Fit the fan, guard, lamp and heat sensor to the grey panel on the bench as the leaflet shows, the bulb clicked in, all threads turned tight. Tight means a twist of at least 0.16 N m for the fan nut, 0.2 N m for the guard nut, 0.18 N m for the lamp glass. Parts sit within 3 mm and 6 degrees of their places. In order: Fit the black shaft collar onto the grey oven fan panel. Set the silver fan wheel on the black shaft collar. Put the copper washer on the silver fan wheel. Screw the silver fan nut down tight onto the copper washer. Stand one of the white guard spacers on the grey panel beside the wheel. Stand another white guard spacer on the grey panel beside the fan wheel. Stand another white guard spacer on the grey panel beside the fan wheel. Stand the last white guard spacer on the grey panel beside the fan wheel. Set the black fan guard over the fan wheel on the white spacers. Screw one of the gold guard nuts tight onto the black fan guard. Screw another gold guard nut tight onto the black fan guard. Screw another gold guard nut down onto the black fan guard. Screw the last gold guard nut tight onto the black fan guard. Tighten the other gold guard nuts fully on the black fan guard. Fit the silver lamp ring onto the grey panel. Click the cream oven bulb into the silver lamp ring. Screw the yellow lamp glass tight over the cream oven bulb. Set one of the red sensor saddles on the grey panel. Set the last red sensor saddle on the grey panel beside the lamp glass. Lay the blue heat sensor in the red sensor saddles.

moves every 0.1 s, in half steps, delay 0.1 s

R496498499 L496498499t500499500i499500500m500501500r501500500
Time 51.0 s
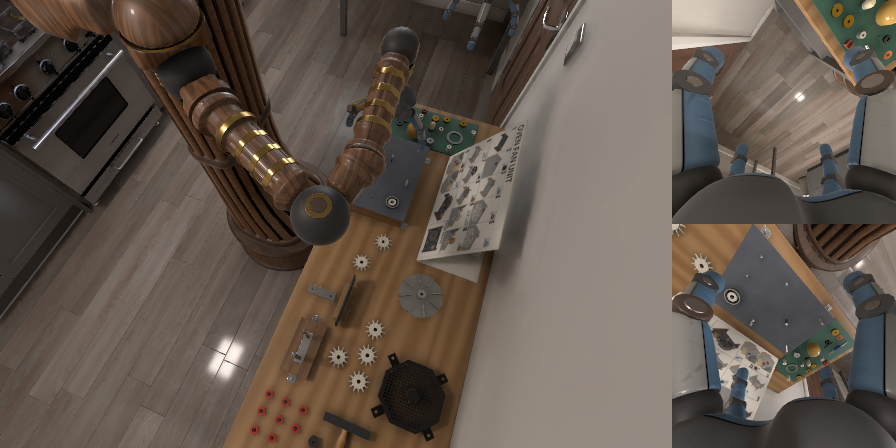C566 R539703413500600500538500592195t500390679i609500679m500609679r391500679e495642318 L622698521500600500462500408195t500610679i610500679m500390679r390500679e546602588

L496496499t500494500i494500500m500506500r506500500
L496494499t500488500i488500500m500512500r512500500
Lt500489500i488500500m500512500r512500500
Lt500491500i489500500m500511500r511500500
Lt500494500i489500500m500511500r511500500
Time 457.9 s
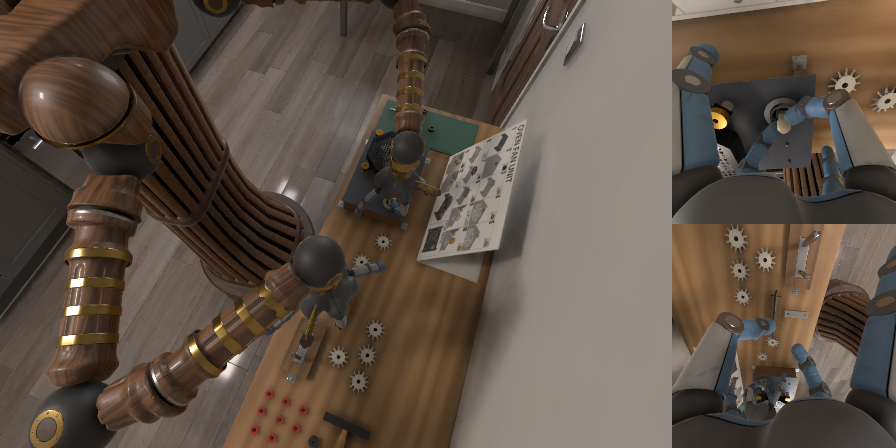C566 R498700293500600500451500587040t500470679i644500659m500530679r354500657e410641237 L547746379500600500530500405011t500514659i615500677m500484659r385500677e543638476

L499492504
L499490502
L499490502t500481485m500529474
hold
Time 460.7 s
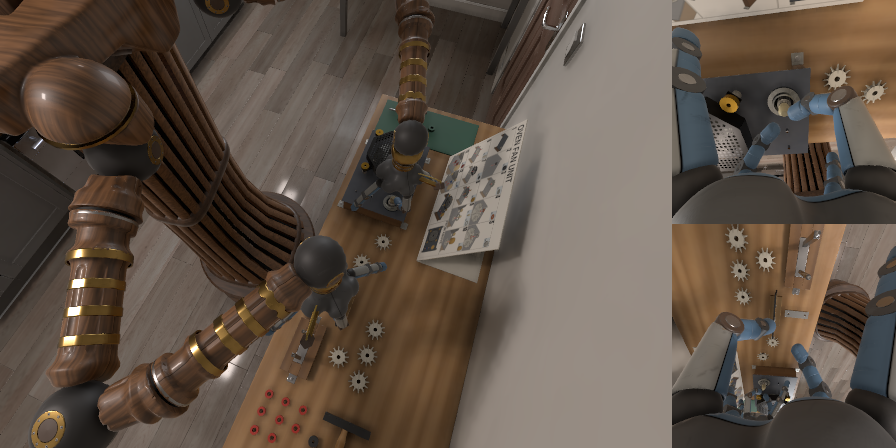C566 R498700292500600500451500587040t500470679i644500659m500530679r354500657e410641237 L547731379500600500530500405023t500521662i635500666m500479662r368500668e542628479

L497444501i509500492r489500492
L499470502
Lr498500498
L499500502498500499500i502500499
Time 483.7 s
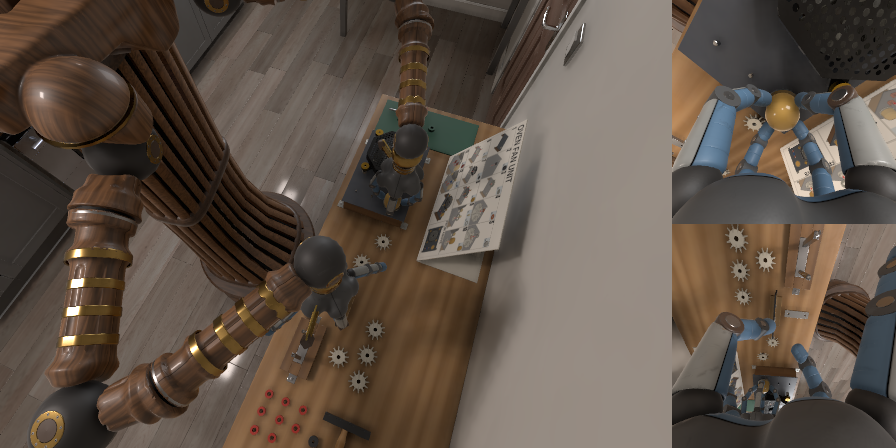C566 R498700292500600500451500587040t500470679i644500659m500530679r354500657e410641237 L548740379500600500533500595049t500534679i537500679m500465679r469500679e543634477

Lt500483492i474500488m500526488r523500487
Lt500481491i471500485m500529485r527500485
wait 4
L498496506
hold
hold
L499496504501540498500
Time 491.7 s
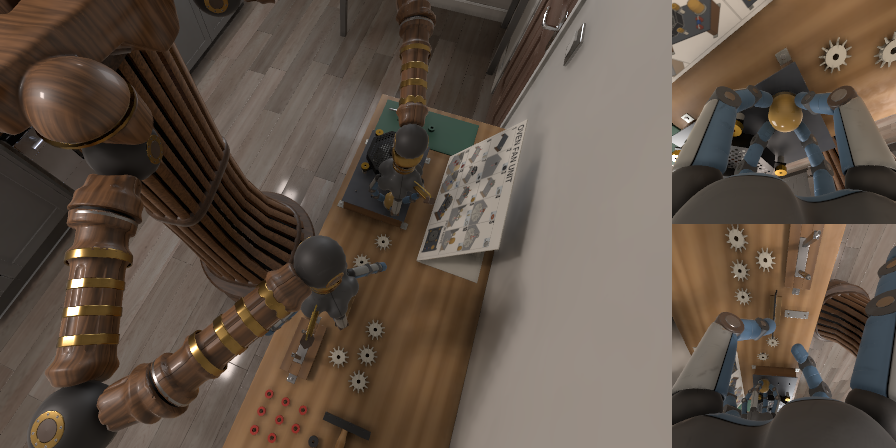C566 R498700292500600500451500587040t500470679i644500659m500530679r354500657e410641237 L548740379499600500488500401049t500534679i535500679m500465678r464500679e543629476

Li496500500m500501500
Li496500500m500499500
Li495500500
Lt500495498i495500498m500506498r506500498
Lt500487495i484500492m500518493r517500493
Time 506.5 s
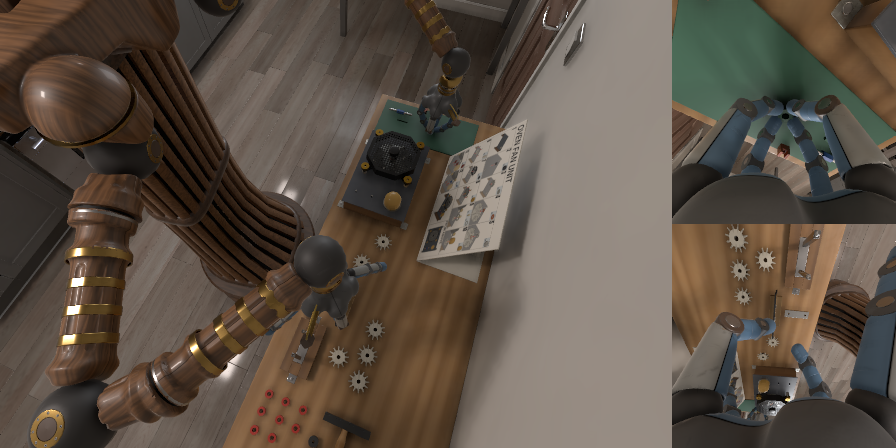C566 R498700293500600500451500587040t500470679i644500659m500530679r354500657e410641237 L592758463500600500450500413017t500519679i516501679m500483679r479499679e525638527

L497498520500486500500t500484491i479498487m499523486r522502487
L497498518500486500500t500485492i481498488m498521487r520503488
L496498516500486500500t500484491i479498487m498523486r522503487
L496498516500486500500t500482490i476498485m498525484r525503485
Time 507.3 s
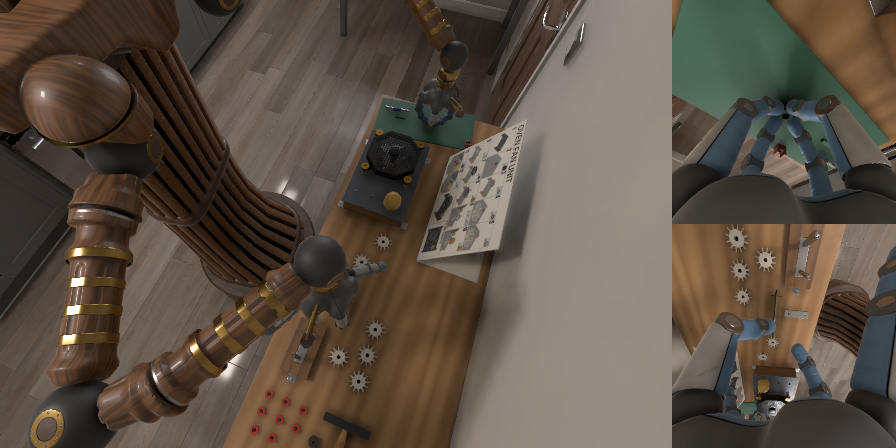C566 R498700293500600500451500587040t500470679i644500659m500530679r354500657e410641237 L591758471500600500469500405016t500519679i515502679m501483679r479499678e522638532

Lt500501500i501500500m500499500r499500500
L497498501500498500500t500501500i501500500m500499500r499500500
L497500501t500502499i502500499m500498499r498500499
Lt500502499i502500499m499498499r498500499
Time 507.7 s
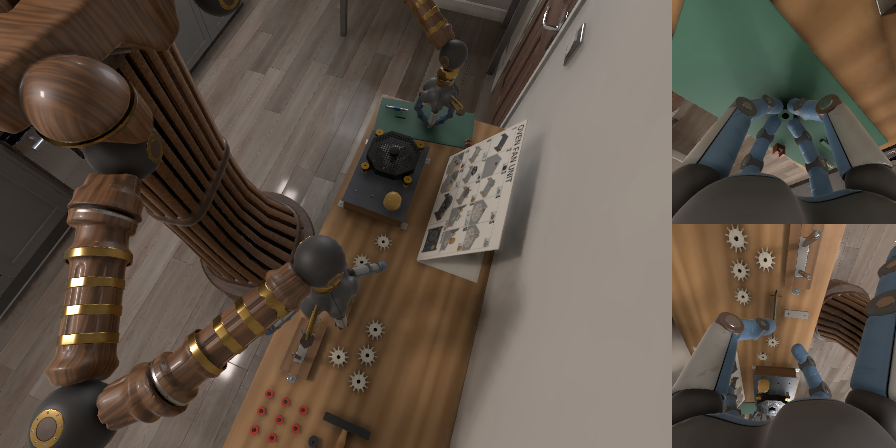C566 R498700293500600500451500587040t500470679i644500659m500530679r354500657e410641237 L591758471500600500471500404020t500521679i518502679m502481679r477498679e522637532

Lt500505500i507499500m499493500r495501500
Lt500506500i509499500m499492500r494501500
Lt500504500i507499500m499494500r496501500
Li504499500r500501500
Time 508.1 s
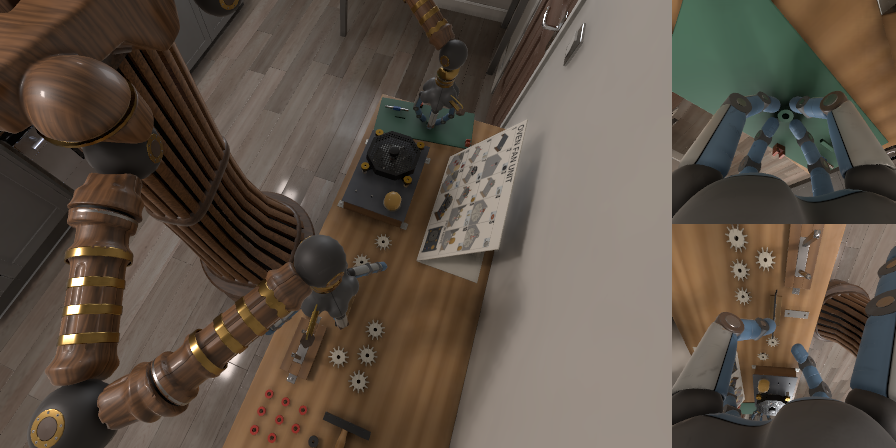C566 R498700293500600500451500587040t500470679i644500659m500530679r354500657e410641237 L591758471500600500471500404033t500527679i525501678m501474679r471499678e522637532

L497496501
L497484501
L500468500
L498450499
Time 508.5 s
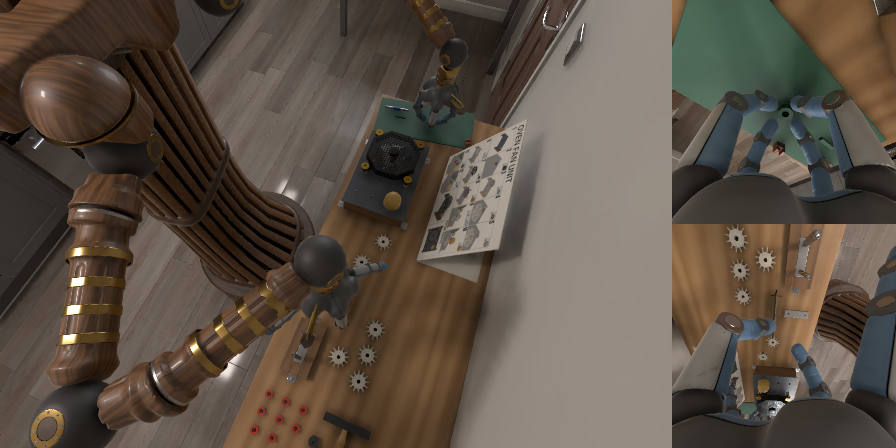C566 R498700293500600500451500587040t500470679i644500659m500530679r354500657e410641237 L591756471500600500471500404034t500527679i526500678m500473679r473500678e521637533

L497438501
L499444502
L497460501
L498478499
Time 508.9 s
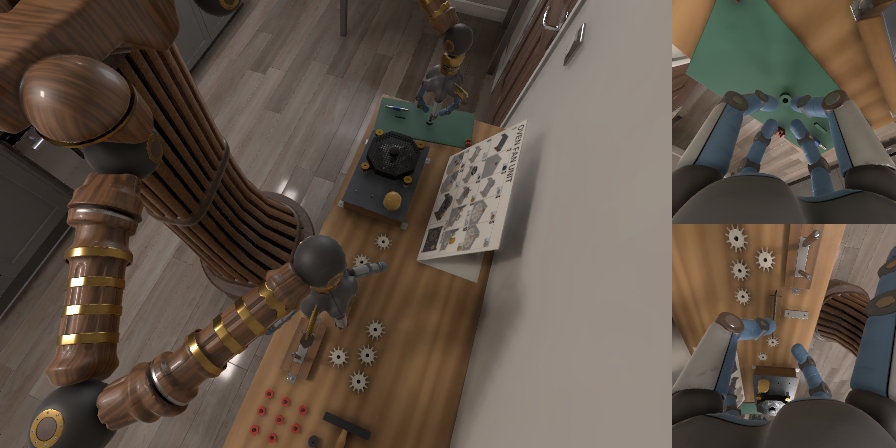C566 R498700293500600500451500587040t500470679i644500659m500530679r354500657e410641237 L591745471500600500471500404034t500527679i526500678m500473679r473500678e520629534

L498490499
hold
hold
hold
L497530501
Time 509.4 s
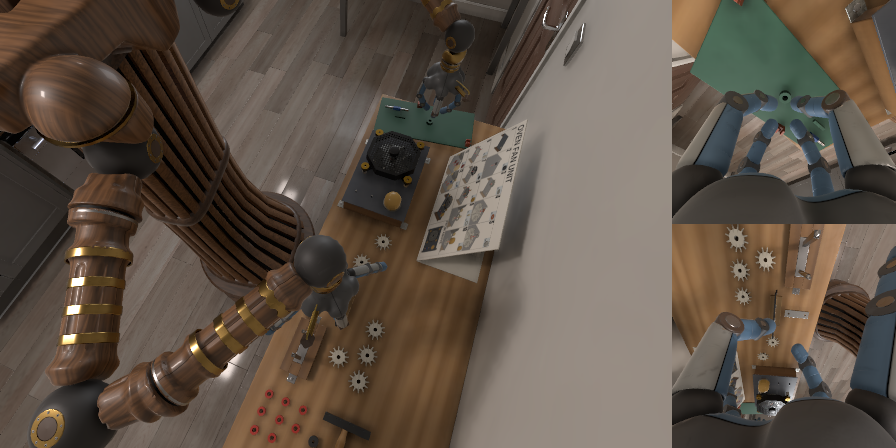C566 R498700293500600500451500587040t500470679i644500659m500530679r354500657e410641237 L591743471500600500471500404034t500527679i526500678m500473679r473500678e520627535

L499560502
L499564502
L499550502
L497534501
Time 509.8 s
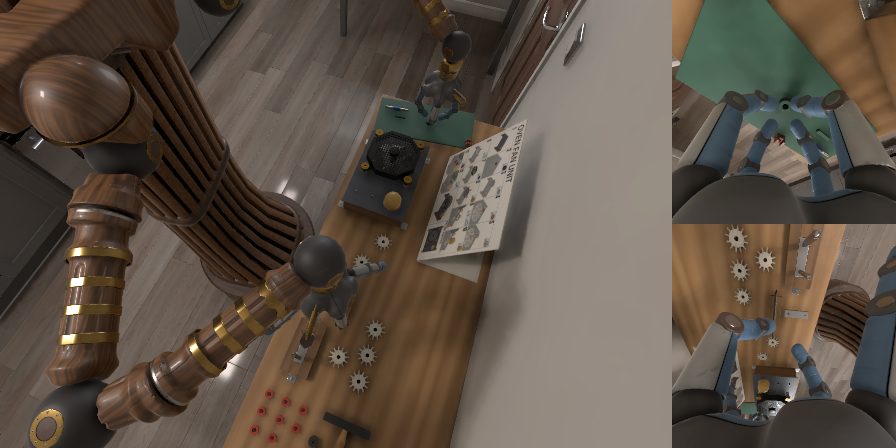C566 R498700293500600500451500587040t500470679i644500659m500530679r354500657e410641237 L591754471499600500471500404034t500527679i526500678m500473679r473500678e522635533

L497520501
L496508500
hold
hold
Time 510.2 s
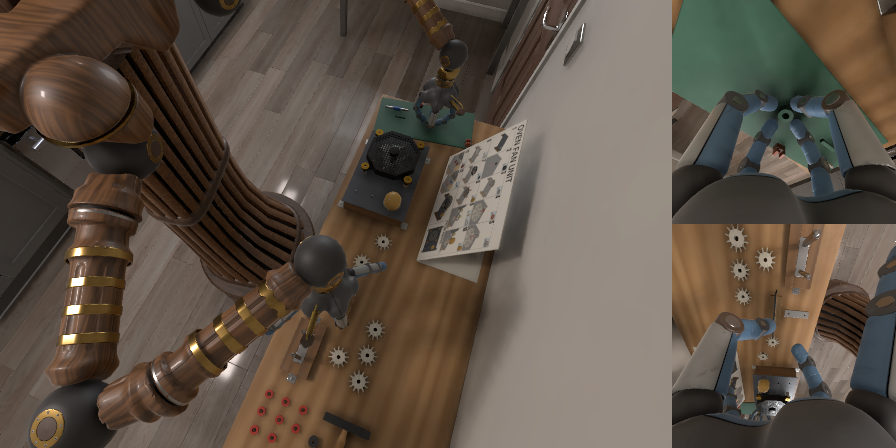C566 R498700293500600500451500587040t500470679i644500659m500530679r354500657e410641237 L591758471500600500471500404034t500527679i526500678m500473679r473500678e522637532

Lt500498500i498500500m500502500r502500500
Lt500495500i496500500m500504500r504500500
Lm500504500
Lt500495500i496500500m500505500r504500500
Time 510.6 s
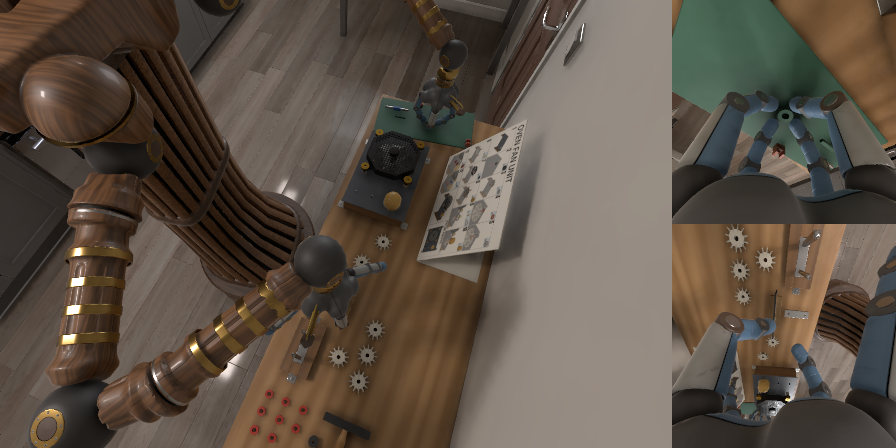C566 R498700293500600500451500587040t500470679i644500659m500530679r354500657e410641237 L591758471500600500471500404027t500523679i524500679m500476679r476500679e522637532

Lt500496500i495500500m500505500r504500500
Lt500496500m500505500r505500500
Lt500501500i495500500m500505500r499500500
Lt500501500i495500500m500501500
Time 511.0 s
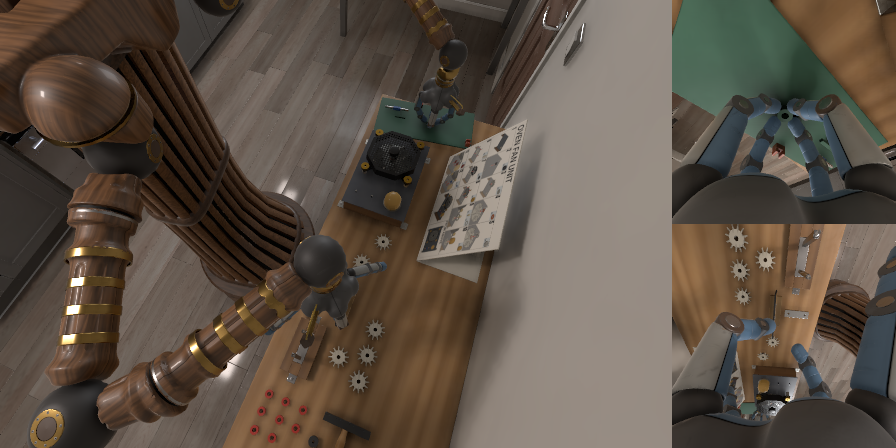C566 R498700293500600500451500587040t500470679i644500659m500530679r354500657e410641237 L591758471500600500471500404021t500520679i519500679m500480679r477499680e522637532

Li495500500
Lt500495498i495499497m500507497r507500497
Lt500489495i487499492m500516492r516500493
hold
Lt500489494i485500490m500517490r517501491
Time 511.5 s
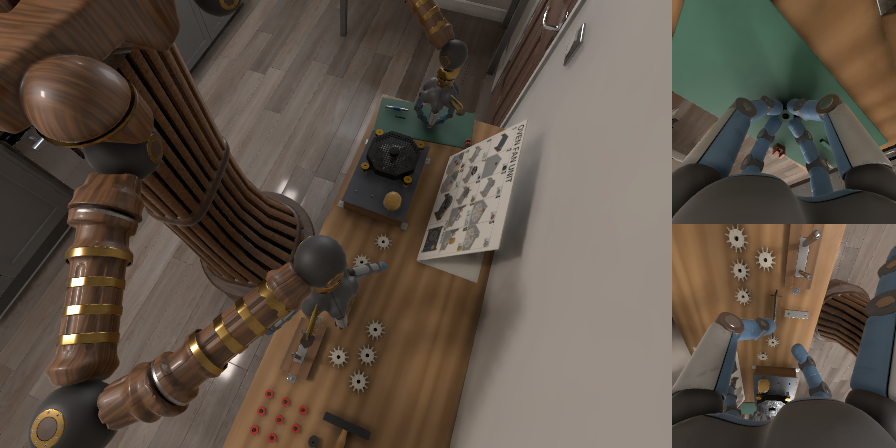C566 R498700293500600500451500587040t500470679i644500659m500530679r354500657e410641237 L591758471500600500471500404017t500519678i516501678m501483679r478499679e522637532

Lt500488493i482500489m499519489r520501489
Lt500487493i481500489m499521488r521501489
Lm499520488
Lt500487493i482499489
Lt500486492i481499488m499521487r522501487
L499498502500494500500
L499498504500488500500t500485491i479499487m499523486r524501486
L499498504500486500500i480499487
L500498504500486500500
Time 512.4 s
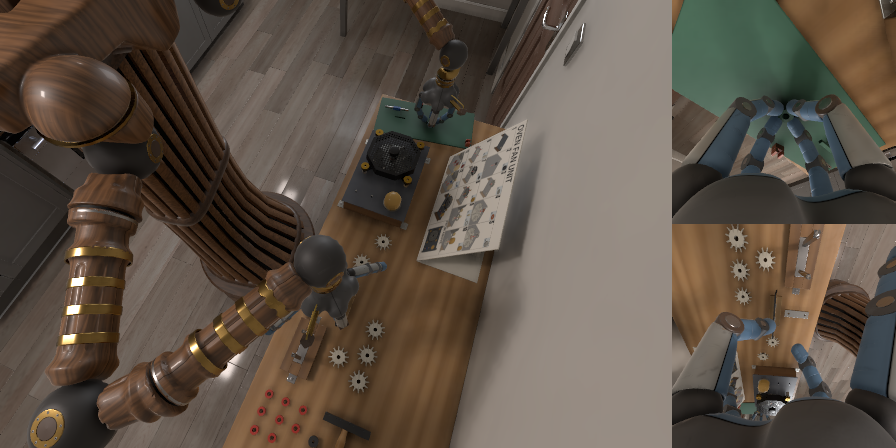C566 R498700293500600500451500587040t500470679i644500659m500530679r354500657e410641237 L591758472500600500477500403016t500519678i516501678m501483678r478499678e522637532

L500496504501486498500
L500496504501486498500
L500498504500484500500t500484491i478497486m496523485r525503485
L500498504500486500500t500487493i482498490m497519489r520503489
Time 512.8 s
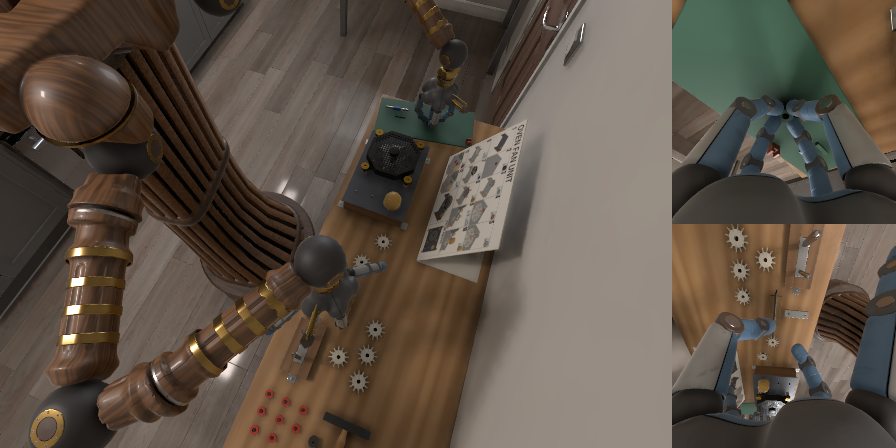C566 R498700293500600500451500587040t500470679i644500659m500530679r354500657e410641237 L591758472500600500487500401016t500519678i516502678m503483678r479498678e522637532

L499496504500492500500t500496498i494499497m498507497r507501497
Lt500501500i501500500m499499500r499500500
Lt500501500m499499500
Lt500502500i501499500m499498500r498500500
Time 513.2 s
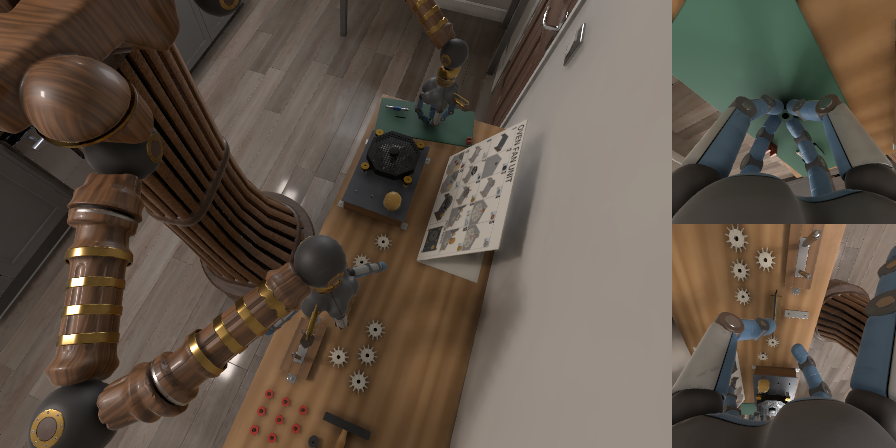C566 R498700293500600500451500587040t500470679i644500659m500530679r354500657e410641237 L592758473500600500492500400019t500520679i517502679m503482679r477498679e522637532

Lt500502499i502499499m499498499r498501499
Lt500505499i507499499m499493499r495501499
Lt500505500i508499500m498493500r495502500
Li507499501r497501501
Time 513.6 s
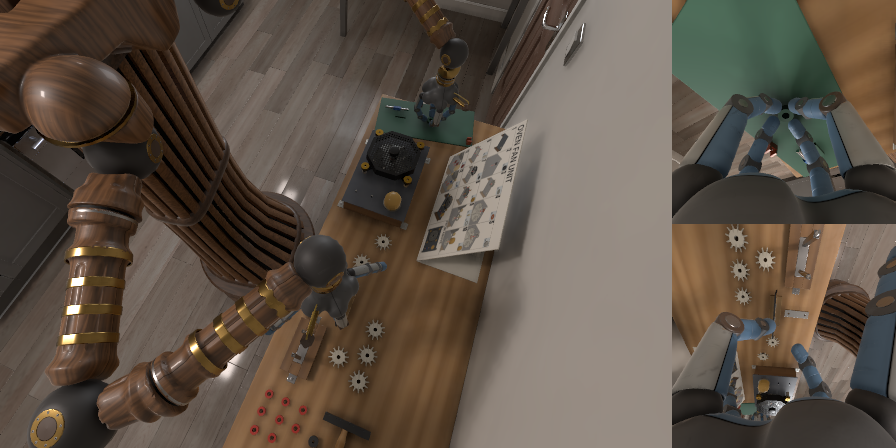C566 R498700293500600500451500587040t500470679i644500659m500530679r354500657e410641237 L592758473500600500492500400029t500525678i523501677m502477678r473499678e522637532

Lm498497501r500501501
hold
L497484501
L497468501
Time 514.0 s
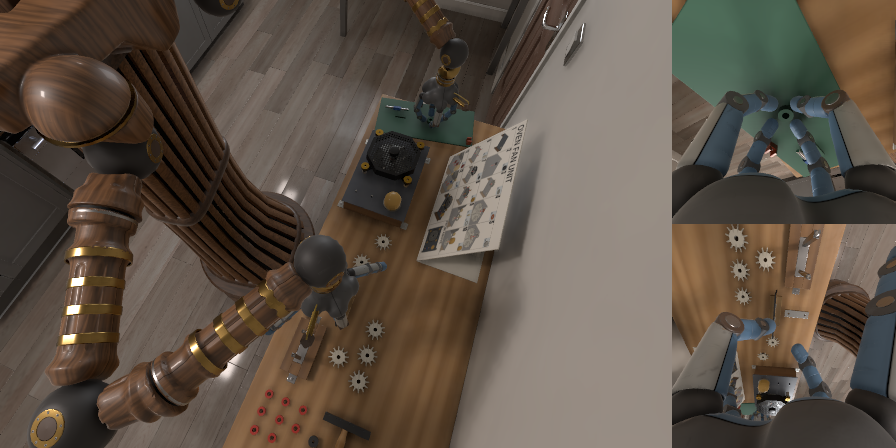C566 R498700293500600500451500587040t500470679i644500659m500530679r354500657e410641237 L592757473500600500492500400033t500526678i526501678m500474679r473500679e521636533

L497450501
L498440499
L500444500
L498460499
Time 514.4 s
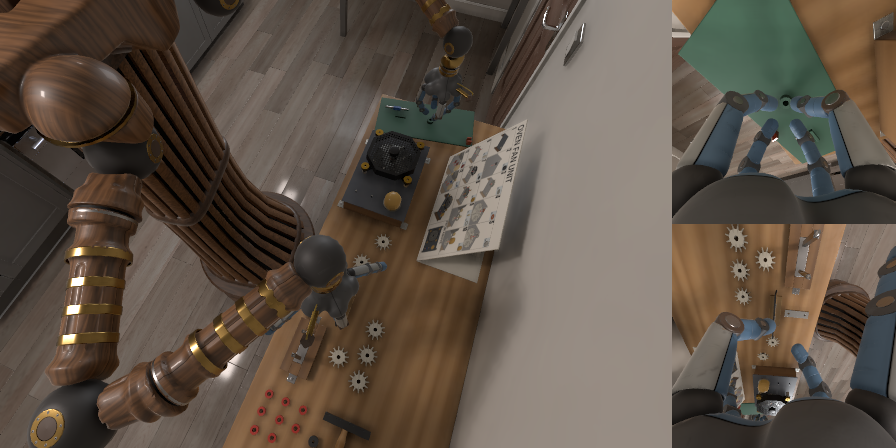C566 R498700293500600500451500587040t500470679i644500659m500530679r354500657e410641237 L591746473500600500492500400033t500526678i526501678m500474679r473500679e520629535

L500476500
L498490499
L497498501
hold
hold
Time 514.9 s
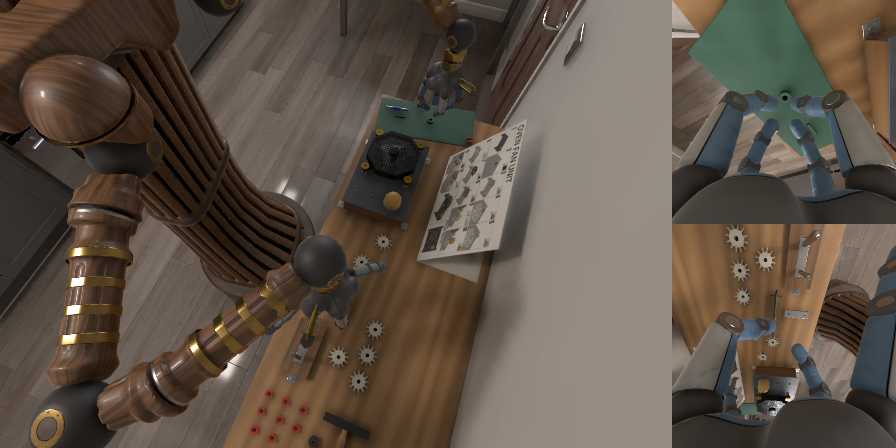C566 R498700293500600500451500587040t500470679i644500659m500530679r354500657e410641237 L592743473500600500492500400033t500526678i526501678m500474679r473500679e520627535

L497498501
L501498498t500498500i498499500m500502500r503500500
L516496485498500499500t500498499i497499498m500504498r505500498
L537494469496502499500t500492496i488500494m500513494r514500493
L562492448496504500500t500499500i499500500m500501500r502500499
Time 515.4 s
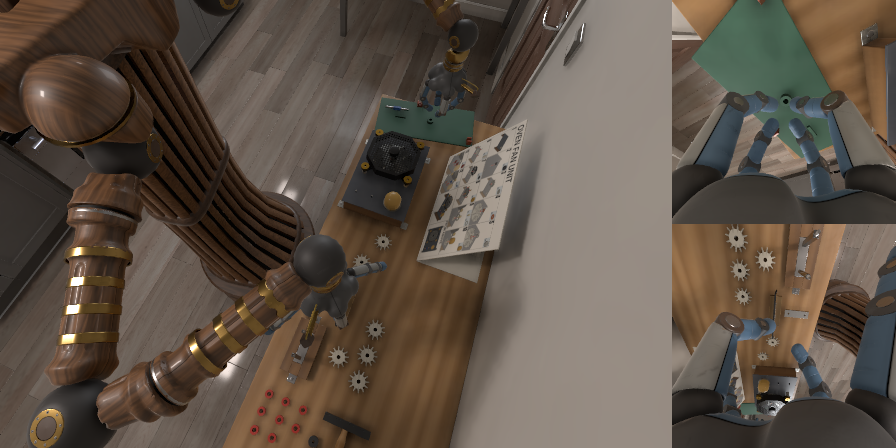C566 R498700293500600500451500587040t500470679i644500659m500530679r354500657e410641237 L596742469500600499492499400026t500523677i522500676m500478677r478500677e522629532

L579490436494506500500t500494498i491500497m500509496r509500496
L583490431494506500500t500490495i485500492m500515492r515500492
L578492435494504500500t500502501i502500501m500498501r497500502
L565496445494504498500t500506504i509500505m500491505r490500505
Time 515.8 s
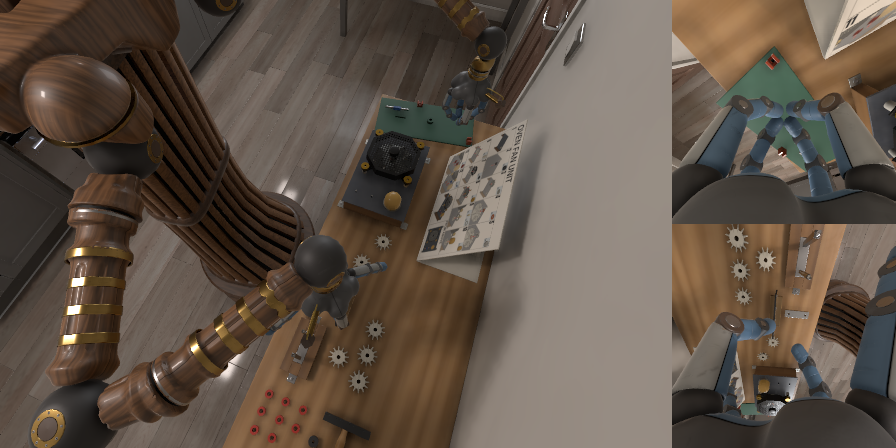C566 R498700293500600500451500587040t500470679i644500659m500530679r354500657e410641237 L614740455498600494488494401008t500516674i512501672m500488672r488500672e532635514

L550504459496504499500t500508505
L527514478
L509520493499500497500r498500501
L502514501
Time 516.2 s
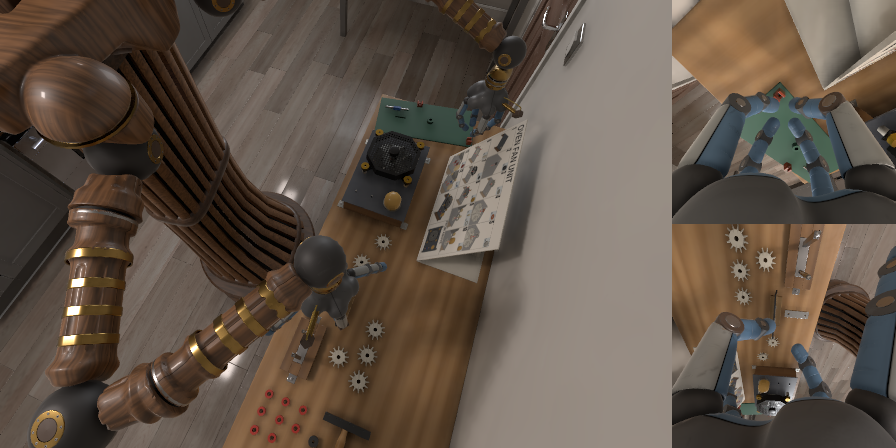C566 R498700292500600500451500587040t500470679i644500659m500530679r354500657e410641237 L621743448498600492486492401027t500523679i523500679m500477678r477500678e536639505

L499504504
L497500503
hold
hold
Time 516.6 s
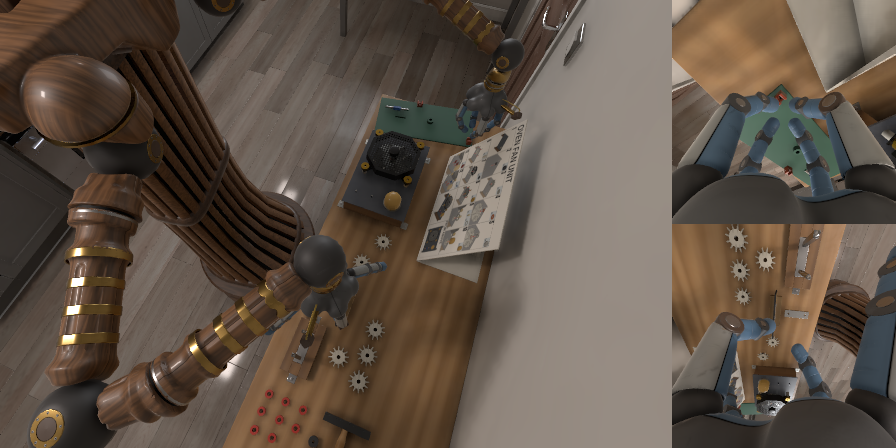C566 R498700293500600500451500587040t500470679i644500659m500530679r354500657e410641237 L621744448499600492486492401027t500524679i523500679m500477678r476500679e536641505

hold
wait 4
L504516500500502500500
L509532499
L505544498
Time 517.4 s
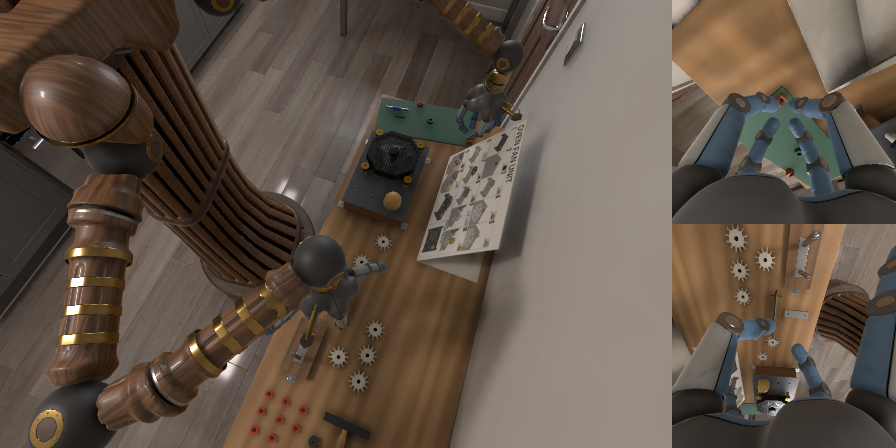C566 R498700293500600500451500587040t500470679i644500659m500530679r354500657e410641237 L622748448499600492485492401027t500524679i523500679m500477678r476500679e537643502

L500546500
L497538501
L497524503
L497510501
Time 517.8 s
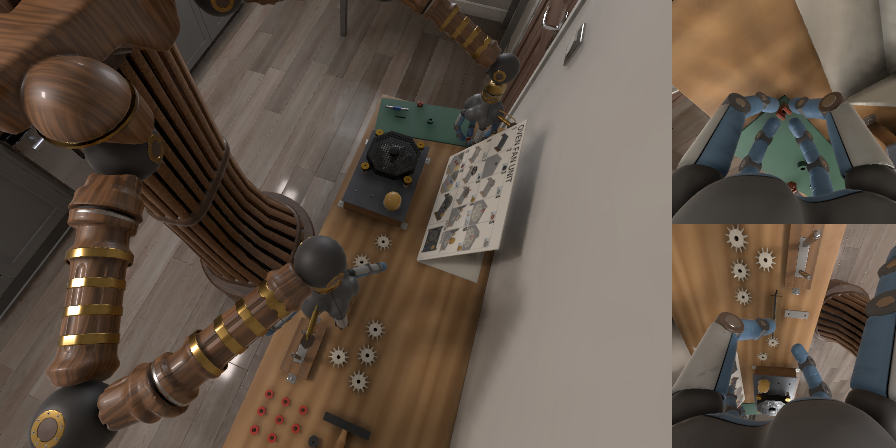C566 R498700293500600500451500587040t500470679i644500659m500530679r354500657e410641237 L623756448498600492485492401027t500524679i523500679m500477678r476500679e537648500

hold
hold
Lt500497500i497500500m500502500r502500500
Lt500495500i495500500m500504500r504500500
Lt500495500r504500500
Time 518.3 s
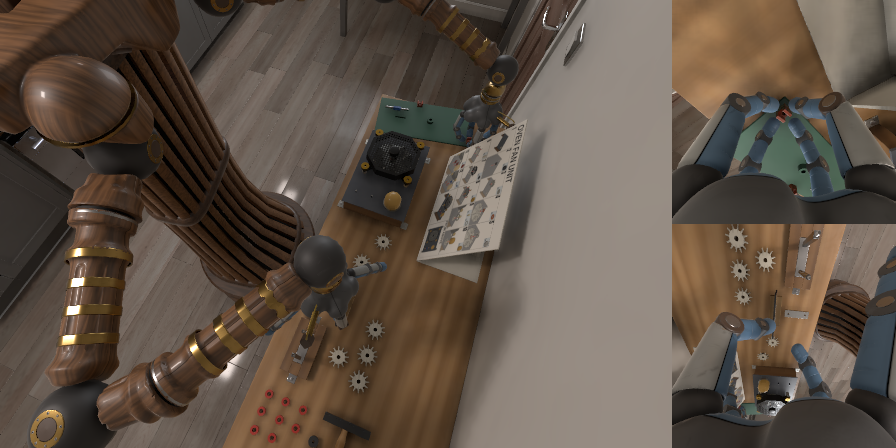C566 R498700292500600500451500587040t500470679i644500659m500530679r354500657e410641237 L623757448499600492485492401025t500522679i523500679m500478679r477500679e537649500

Lt500495500i495500500m500505500r505500500
Lt500495500i495500500m500505500r505500500
Lt500499500i495500500m499500500r505500500
Li494500500m500499500r505500500
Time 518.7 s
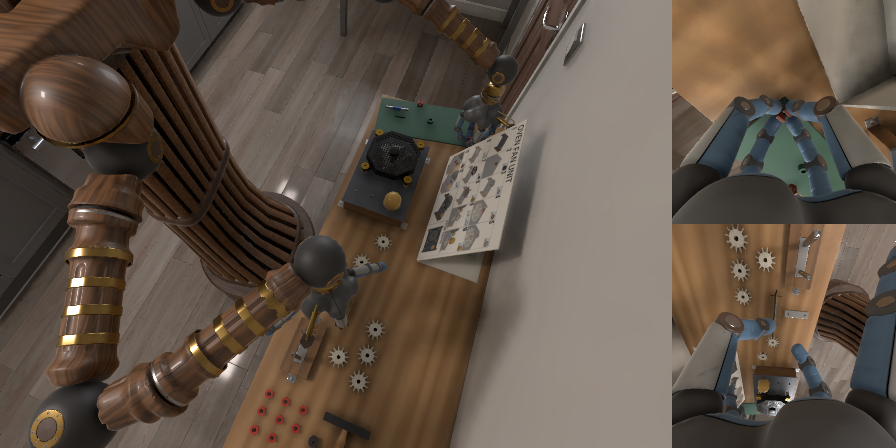C566 R498700293500600500451500587040t500470679i644500659m500530679r354500657e410641237 L623757448499600492485492401017t500518680i518500679m500481679r481500679e537649500

Li494500500r505500500
Lt500496498i497500498m500505498r503500498
Lt500492496i492500494m500510495r508500495
Lt500488494i486500490m500515492r513500491
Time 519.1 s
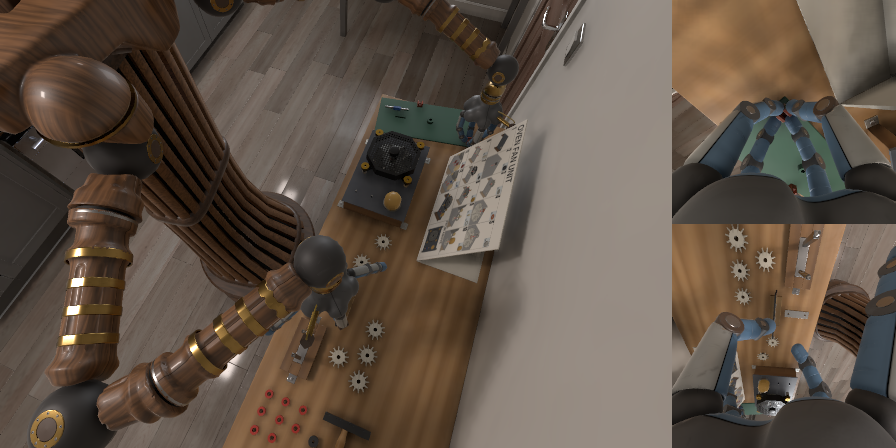C566 R498700293500600500451500587040t500470679i644500659m500530679r354500657e410641237 L623757448499600492485492401017t500518679i515500680m500481679r484500679e537649500

Li485500491m500516492r515501491
Lr514501492
Li486501492
hold
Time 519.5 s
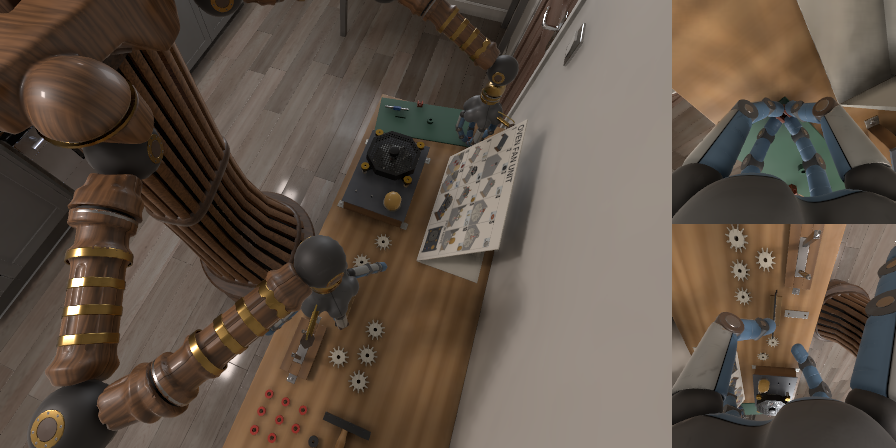C566 R498700293500600500451500587040t500470679i644500659m500530679r354500657e410641237 L623757448499600492485492401015t500516679i514500678m500482679r485500678e537649500

hold
L497472501
L497442501
L499410504
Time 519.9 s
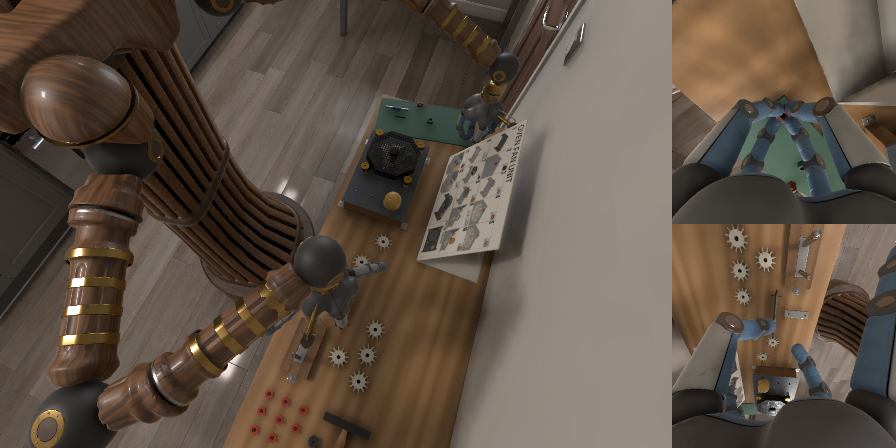C566 R498700293500600500451500587040t500470679i644500659m500530679r354500657e410641237 L623751448499600492485492401015t500516679i514500678m500482679r485500678e537645502

L497390503500502500500
L494378500500504500500
L488378493500504500500
L466386483499504502500
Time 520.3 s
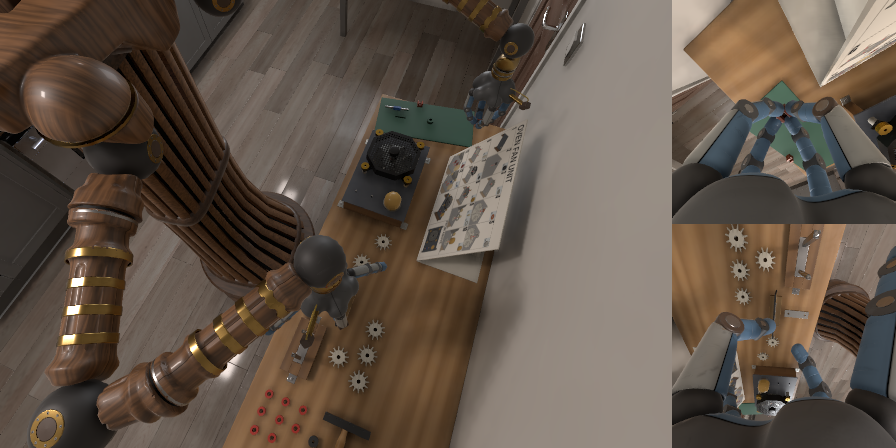C566 R498700293500600500451500587040t500470679i644500659m500530679r354500657e410641237 L622726447500600492483493402015t500516679i514500678m500482679r485500678e535630507

L439402469499506502500
L417432458499506502500
L400460448499506502500
L391480442
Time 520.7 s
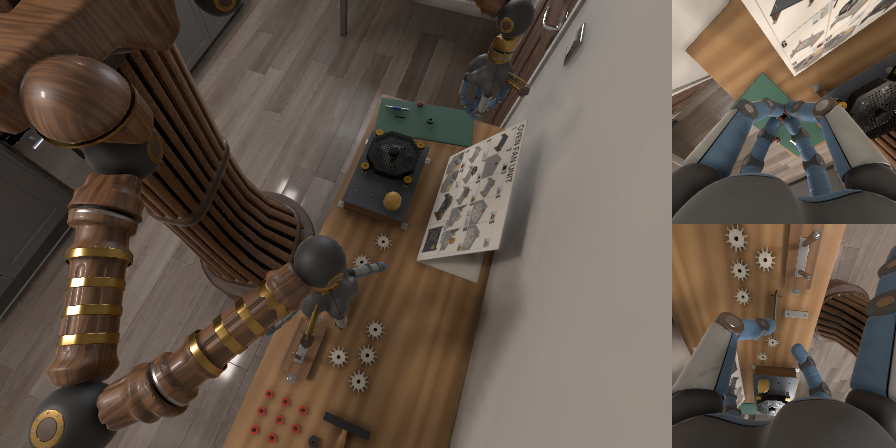C566 R498700293500600500451500587040t500470679i644500659m500530679r354500657e410641237 L605710438500600492479492403015t500516679i514500678m500482679r485500678e531617515

L389492442499504502500
L388498441499506502500
L389498442499506504500
L389498442499506504500
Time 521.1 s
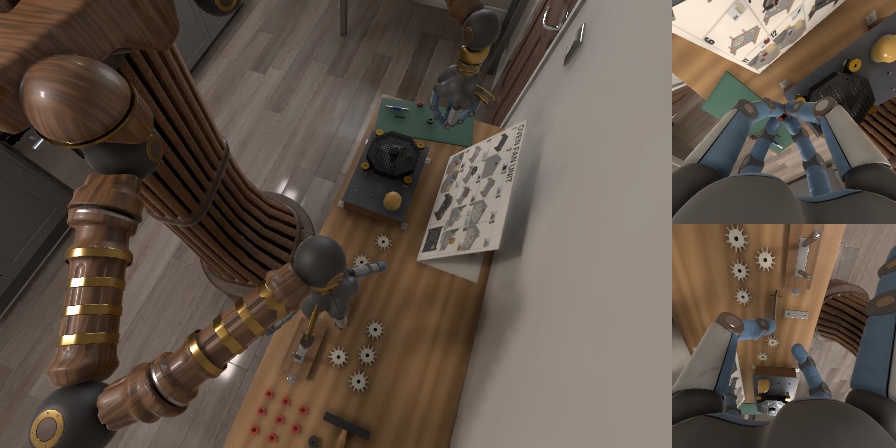C566 R498700292500600500451500587040t500470679i644500659m500530679r354500657e410641237 L582709425499600493475493403015t500516679i514500678m500482679r485500678e529611517

L388498441
L388496441499504502500i486502492m499515492r513502492
L388496441499506502500
L389496442499506502500
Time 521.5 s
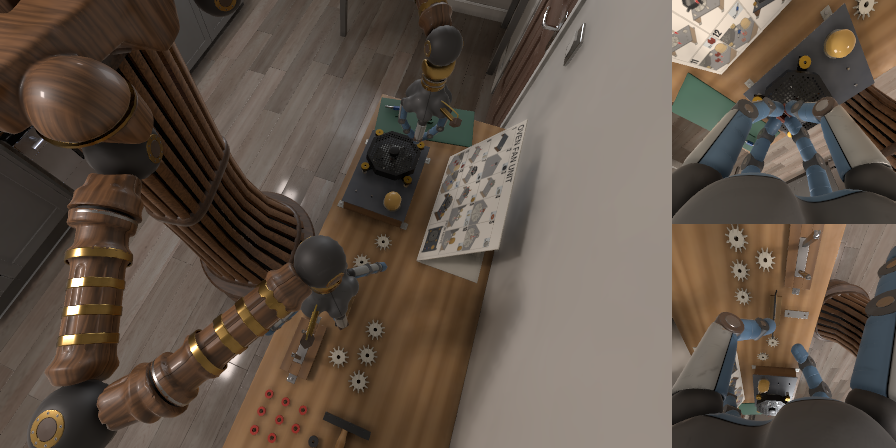C566 R498700292500600500451500587040t500470679i644500659m500530679r354500657e410641237 L561708414499600493473493404014t500517679i514500678m500483679r485500678e530607514

L389496442499506502500
L389500442497506501500
L391508442499504502500
L400530448499504502500
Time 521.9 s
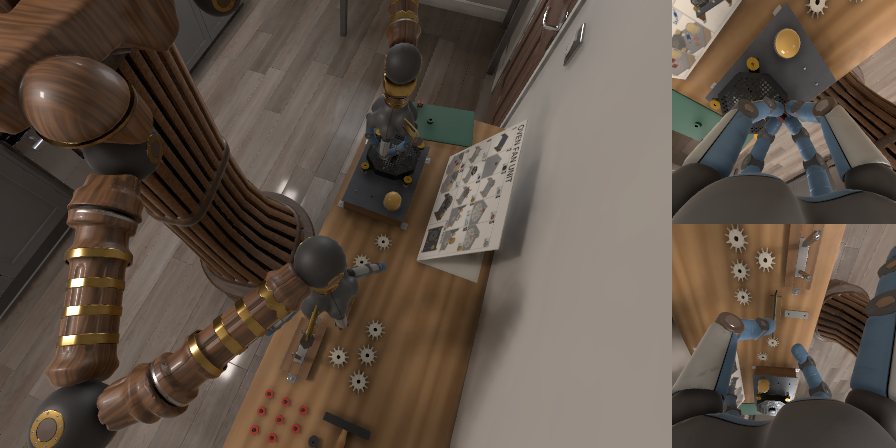C566 R498700292500600500451500587040t500470679i644500659m500530679r354500657e410641237 L537709400499600493469492405014t500517679i514500678m500483679r485500678e533604506

L411556454499506502500
L437582470499506502500
L463594484497504501500
L482588496497504501500
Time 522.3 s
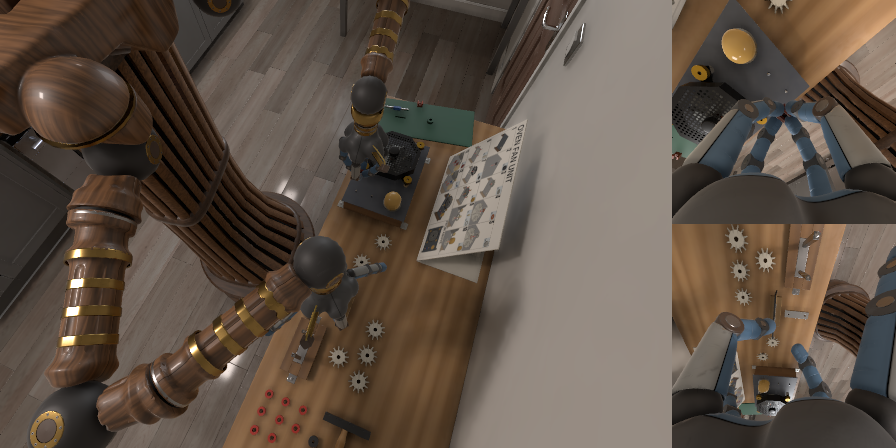C566 R498700292500600500451500587040t500470679i644500659m500530679r354500657e410641237 L520723391498600493465493407014t500517679i514500678m500483679r485500678e538610492

L493572502
L497550503
L499532504
L499516502
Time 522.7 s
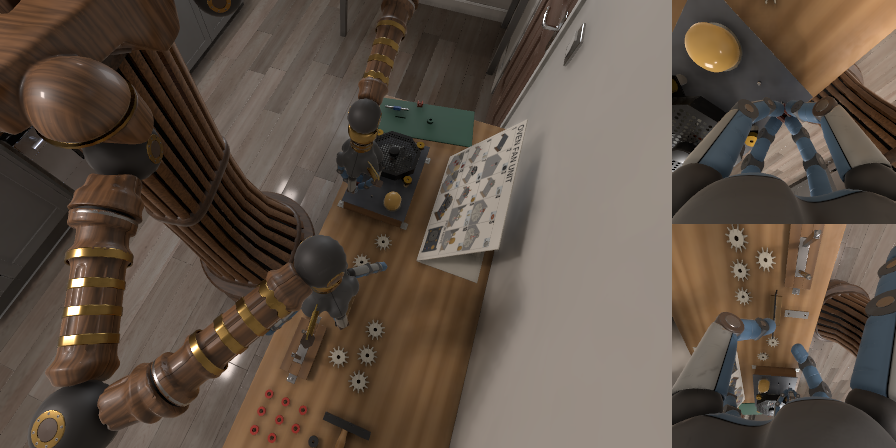C566 R498700293500600500451500587040t500470679i644500659m500530679r354500657e410641237 L519737390497600493464492407014t500517679i514500678m500483679r485500678e541622488

hold
hold
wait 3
L498500506
hold
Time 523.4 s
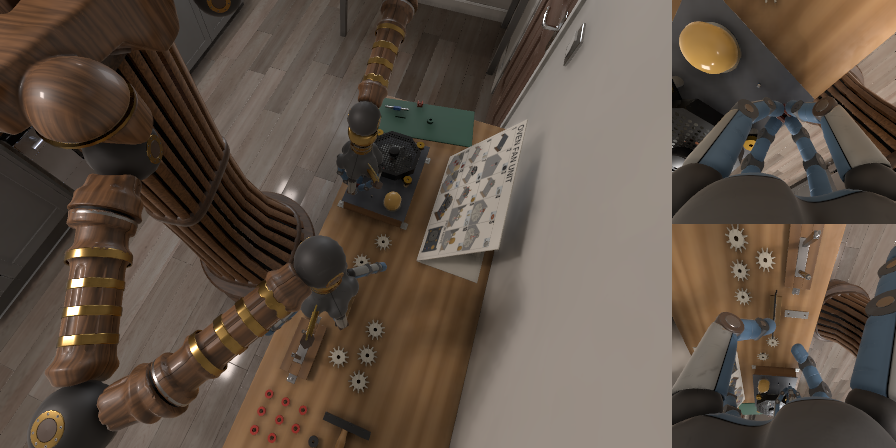C566 R498700292500600500451500587040t500470679i644500659m500530679r354500657e410641237 L519739390497600492464492407014t500517679i514500678m500483679r485500678e541623488

L499498504
hold
Lt500489494i487502492m499514492r513502493
L499500502
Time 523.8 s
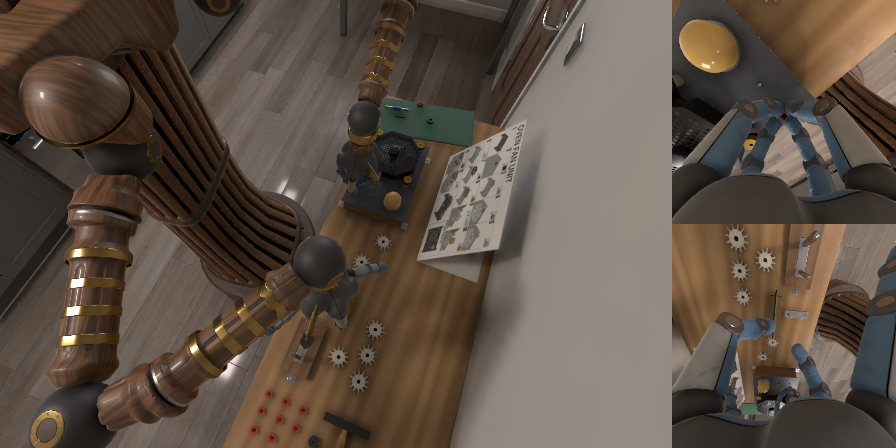C566 R498700292500600500451500587040t500470679i644500659m500530679r354500657e410641237 L519739391497600492464492407014t500517679i514500678m500483679r485500678e541623488

L499504502
L500508500500502500500
L500510500
L497510501
